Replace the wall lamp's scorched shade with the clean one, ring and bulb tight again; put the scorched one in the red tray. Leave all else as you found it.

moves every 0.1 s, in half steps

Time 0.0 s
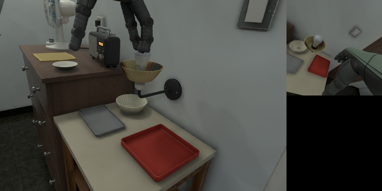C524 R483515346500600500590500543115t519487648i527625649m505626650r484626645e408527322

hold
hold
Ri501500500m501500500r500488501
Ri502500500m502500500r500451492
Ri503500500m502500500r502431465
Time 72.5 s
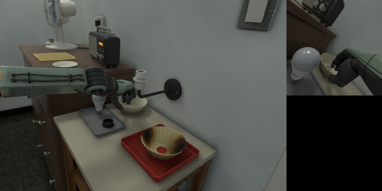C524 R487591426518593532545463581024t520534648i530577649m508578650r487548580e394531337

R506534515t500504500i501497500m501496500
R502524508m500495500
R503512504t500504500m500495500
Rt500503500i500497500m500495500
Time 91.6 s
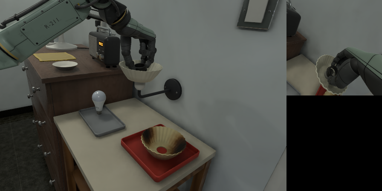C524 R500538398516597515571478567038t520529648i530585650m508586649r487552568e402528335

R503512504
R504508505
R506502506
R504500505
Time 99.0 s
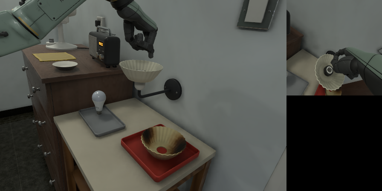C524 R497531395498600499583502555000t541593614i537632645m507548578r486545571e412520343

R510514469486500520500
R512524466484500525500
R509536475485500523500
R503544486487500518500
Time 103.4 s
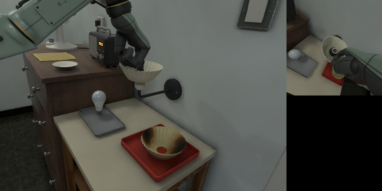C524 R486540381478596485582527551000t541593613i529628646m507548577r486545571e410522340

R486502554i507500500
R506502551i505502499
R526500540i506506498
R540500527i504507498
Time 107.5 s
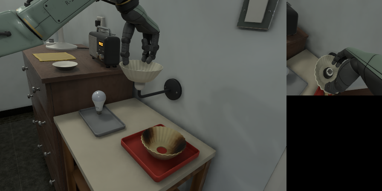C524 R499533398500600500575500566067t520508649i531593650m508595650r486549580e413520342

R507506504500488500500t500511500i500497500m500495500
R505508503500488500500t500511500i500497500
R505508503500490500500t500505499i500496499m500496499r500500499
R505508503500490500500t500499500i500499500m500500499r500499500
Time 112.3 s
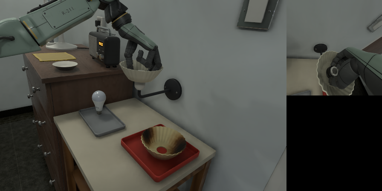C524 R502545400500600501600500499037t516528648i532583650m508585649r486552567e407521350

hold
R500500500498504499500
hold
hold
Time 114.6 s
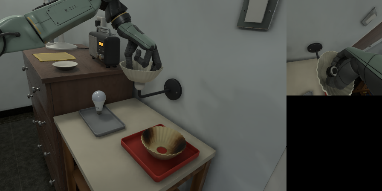C524 R502545400500600500598500478046t525523649i531588650m509589649r486552567e407519354

R500476500500498500500m499506501
R498450503500494500500t499498500i500502500m499507501r500499502
R484428516500486500500t497494500i499506500m500506500r500498506
R466420532500478500500t496491500i499509500m500506500r500499506
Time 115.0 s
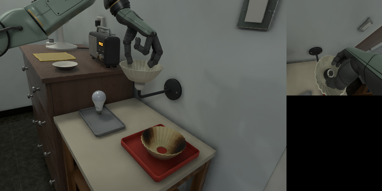C524 R500533402501600500599499486056t523519649i531592650m508597650r486550571e409517355

R447436550500476500500t497490500i500511500m500507500r500499506
R432460565499476502500t498491500i500510500m500507500r500499506
R421486571499476502500m500504500r500498505
R418506569501476503500t499497500m500501500r500499504
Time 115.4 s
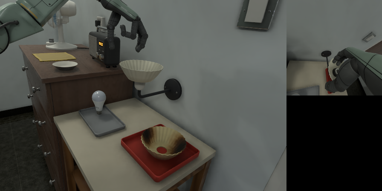C524 R484526416500600500600500504075t520509649i531603650m508604650r486549578e404517361

R418530560502476501500
R423552546502476501500
R434574527499476502500
R445588513500478500500
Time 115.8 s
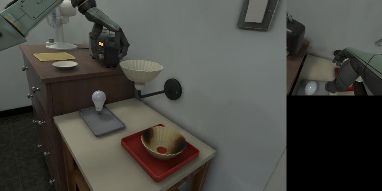C524 R468538424500600499597500523076t520509649i531604650m508604650r486549580e393524358

R454598504502478501500
R461600501502480501500
R469600498502480501500
R478592499502482501500
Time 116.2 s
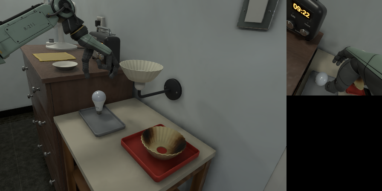C524 R460560425500600500593500538076t520509649i531604650m508604650r486549580e383532348

R489570499502488501500
R497546498500492500500
R498524499
R500512500500498500500
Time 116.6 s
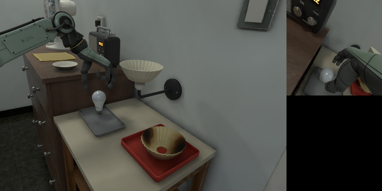C524 R459569425500600500591500542076t520509649i531604650m508604650r486549580e380534344

hold
R500500500
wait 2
R502516501t500501500i500499500
R502534501t500505500i500497500m500498500r500500499
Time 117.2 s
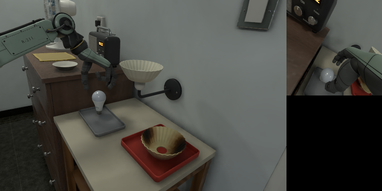C524 R459571425500600500590500543076t520509649i531603650m508604650r486549580e380534344

R502546501t500501500i500498500m500499500r501500500
R502548501t500502500i500498500m500498500
R502540501t500509499i500495500m500495499r500500498
R502528501t499502500i500496500m500497500r500500501
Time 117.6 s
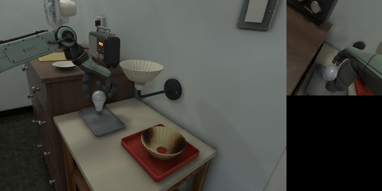C524 R459581425500600500590501543068t520514649i531600650m508601649r487549579e379534343

R500514500t499503500i500494500m500495500r500500501
Rt500503500i500495500m500494500
Rt500505500i500495500m500491500
R500500500i500495500m500496500
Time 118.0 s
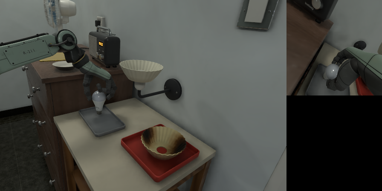C524 R459582425500600500590500543057t520518649i531593650m508594649r487549580e379535343

Rt500499500i500501500m500500501
Rt500508499i500498500m500498500r500500499
Rt501517498i499493500m500494499r500500496
Rt502522496i499489498m500490497
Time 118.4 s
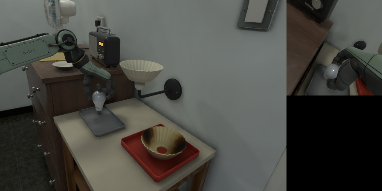C524 R459582425500600500590500543054t519520648i531593650m508593650r487549578e379535343

R500496500t502520497i499489498r500500496
R500476500t502521496i499487498m500488497r500500497
R500450500501500498500r500500497
R503424499r500500497
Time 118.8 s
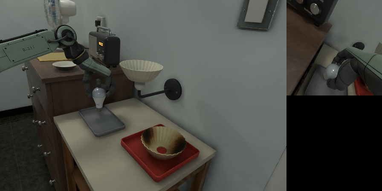C524 R459577425500600500590500543053t520520648i531592650m508592649r487549574e379534343

R506408497501498498500t501522496r500501497
R514398496502498497500r500501497
R519398495
R523400492501498498500t502522496i499489498r499501497
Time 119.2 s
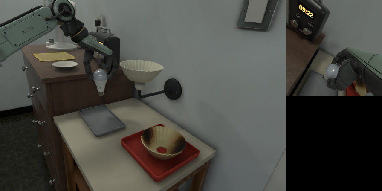C524 R462556424503600502590497543053t519520648i531591650m508592649r487550570e383533346

R528398491502498497500
R529400489
R533402486501500498500
R537402484502498497500r500501500
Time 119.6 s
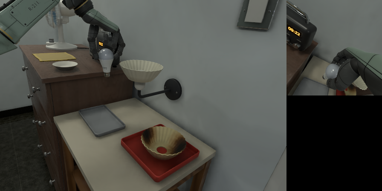C524 R469534422505600503590494544053t520520648i531591650m508592649r486551568e392528352

R539404480
R542408475499500497500
R547414469500500496500
R556428458502498497500
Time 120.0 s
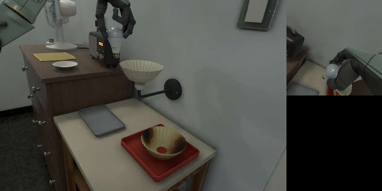C524 R477516418507600504589492545053t520520648i531591650m508592649r486551568e403520357

R562446447502498497500
R568472437502500497500
R568500433502500497500
R559528444502500497500
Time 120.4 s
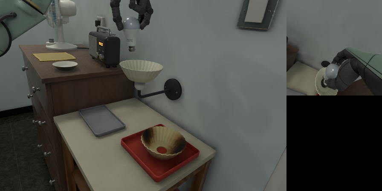C524 R491506406510599505588489546053t520520648i531591650m508592649r486551568e413516351

R548546460502500497500
R527546481500498496500
R510538494
R503524502
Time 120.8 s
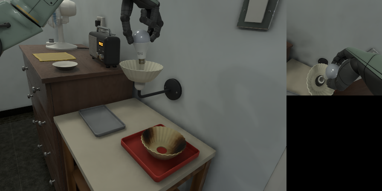C524 R500516398512599506588487547053t520520648i531591650m508592649r486551568e412519346

R502512501
hold
R500500500501500498500
hold
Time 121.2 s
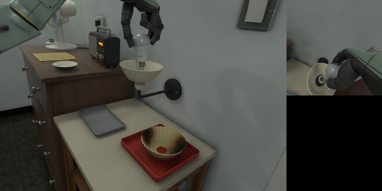C524 R500517398512599506587486546053t520520648i531591650m508592649r486551568e411520345

hold
R488514493510500487500
R476530486516500475500
R477528487514500480500
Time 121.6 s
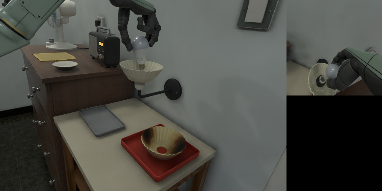C524 R498521398522597513586475545053t520520648i531591650m508592649r486551568e403526340

R490516494
R498512499
R498508499
R497502498
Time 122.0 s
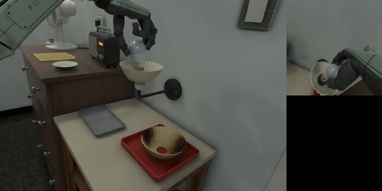C524 R497523397525596515585471545053t520520648i531591650m508592649r486551568e399529338

R493500496
R495500497499500502500
R500500500497500505500
R509500505493500512500
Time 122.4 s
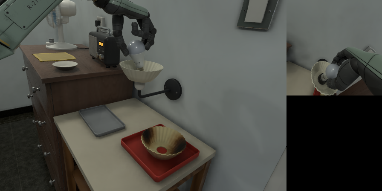C524 R496523396524596515585472545053t520520648i531591650m508592649r486551568e399529338

R517500507489500519500
R520502509488500525500
R522502510488500525500
R519502511488500521500t503522496i498488498m500490498
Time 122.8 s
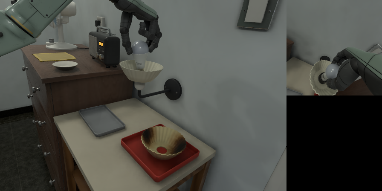C524 R499523398510599508588487546053t520520648i531591650m508592649r486551568e410521344

R516504509491500516500
R509504505495500509500
R503504502
R500504500
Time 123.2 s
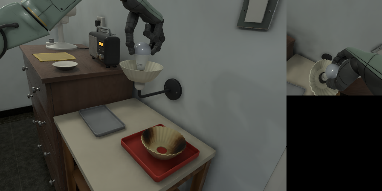C524 R502525399500600502588499547053t521520649i531591650m508591649r486551568e415517347

hold
hold
R498504499
R498508499500502500500
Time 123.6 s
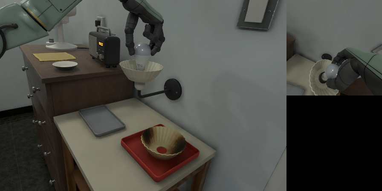C524 R502525399501600502588498547053t521520649i531591650m508591649r486551568e414517346

R498508499500506500500
R497504501500512500500
R497504501500524500500
R497504501500534500500
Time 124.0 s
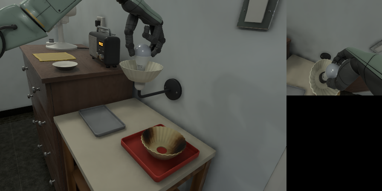C524 R502526399501600502593498537053t521521648i531593650m508592650r486551568e413518348

R497504501500538500500
R497504501500538500500
R497504501500538500500
R497504501500538500500
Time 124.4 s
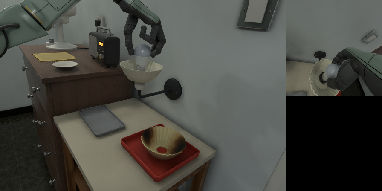C524 R502526399501600502599498513052t520521648i531593650m508593650r486551568e411517352

R497504501500538500500
R497504501498538499500
R497502501498534499500
R497500501500530500500
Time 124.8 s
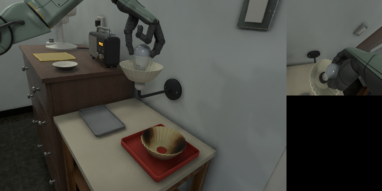C524 R502526400502600502599498483052t518521648i531592650m509593650r486551568e411515356

R498496499499522502500m499487497
R498494499500514500500
R498492499500508500500t509520497
hold
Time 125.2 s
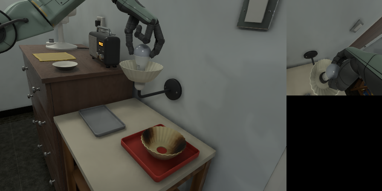C524 R502526400502600502596499474052t515522648i532592650m509593650r486551568e412514358

Rt511520497i497487498
hold
Rt508516498i498490499m499490498
Rt502505500i499497500m500497500
Rt499500500i500501500m500501500
Rt499500500
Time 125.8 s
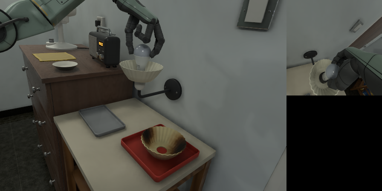C524 R502526400502600501596499473055t517520649i532593650m508594651r486551568e412513358

Rt499500500m500501500
Rt499499500i500500499
R498500499t499497500i500502500m500503500
Rt501493500i500507500m500506499r500499503
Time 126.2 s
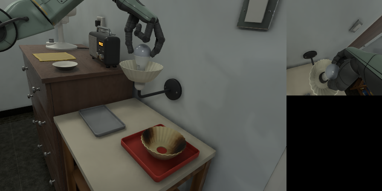C524 R501525400502600501596499472060t515518649i532596650m508597651r486551568e412513358

Rt502492500i499509500m500507499r500498507
Rt503494500i499505500m500504499r501497508
Ri499501500m500501500r501498507
Rt502499500r500499505
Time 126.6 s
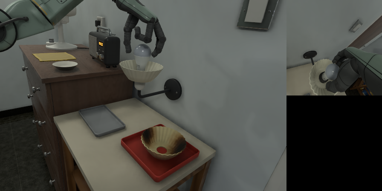C524 R501525400502600501596499472072t518511649i531602650m508602650r487548577e412513358

R500498500r500500503
R500480500
R501460498
R498446495
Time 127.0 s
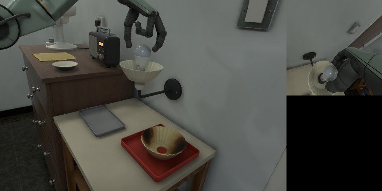C524 R501519399502600501596499472072t519511649i531602650m508602650r487548579e413512359

R497442485t500498500i500501500m500501500
R492458466t500495500i500505500m500505500
R487480445t500492500i500508500m500508500
R483494424t500490500i500510500m500510500
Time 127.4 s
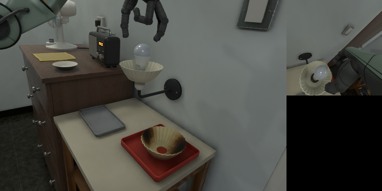C524 R499512390502600502596498472085t519504649i531609650m508608650r487548579e415511358

R482500414t500491500i500508500m500509500
R481502416i500505500
R482502426
R486502447
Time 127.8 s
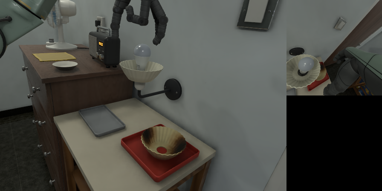C524 R496512374502600502596498472099t519497649i531615650m509615650r487548579e413518348

R494502467
R498500483
R498500492
hold
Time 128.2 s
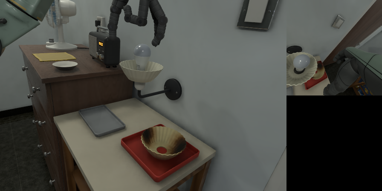C524 R495512369502600501596499472100t519497649i531615650m509616650r487548579e412519345

hold
hold
hold
hold
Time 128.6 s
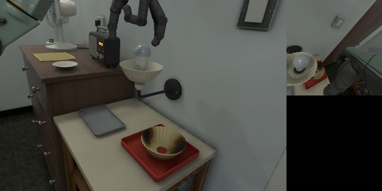C524 R495512369502600501596499472100t519497649i531615650m509616650r487548579e413519345

hold
hold
hold
hold
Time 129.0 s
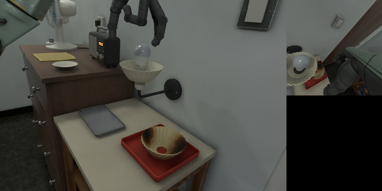C524 R495512369502600501596499472100t519497649i531615650m509616650r487548579e413519345

done
